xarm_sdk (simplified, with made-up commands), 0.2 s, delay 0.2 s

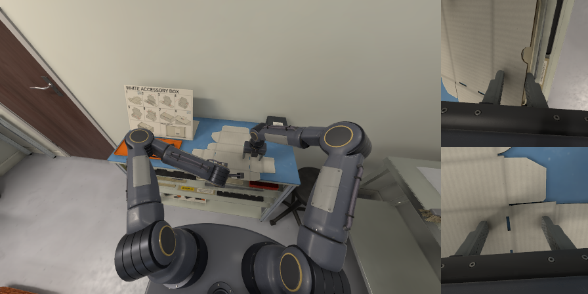R 557 -98 15, 9 0 -100, 0 -100 0, 80. L 425 54 14, 49 0 -87, -87 1 -49, 30. Base. Head 8 50. Camera 47 11 703, 63 9 -77, 14 -99 0
right.set_servo_cartesian([556.6, -98.0, 15.5, -180.0, -5.1, -0.2])
right.set_gripper_position(618)
left.set_servo_cartesian([425.2, 53.5, 13.9, -150.4, 0.1, -90.5])
left.set_gripper_position(234)
base.move(0.0, 0.0, 0.0)
head.move(8.0, 50.4)

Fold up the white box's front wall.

right.set_servo_cartesian([556.3, -97.9, 7.8, -180.0, -5.0, -0.1])
left.set_servo_cartesian([445.5, 53.5, 48.4, -155.0, 0.2, -90.5])
left.set_gripper_position(229)
base.move(0.1, 0.0, 0.0)
